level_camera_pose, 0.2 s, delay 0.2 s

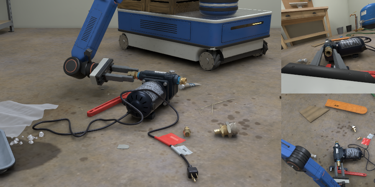R -35 405 1370, 91 1 -41, -39 36 -85, 42. Camera 511, 0 33 94, 100 1 0
R491601593591501459461536415042

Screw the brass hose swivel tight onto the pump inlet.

R491601593591500458461536415000
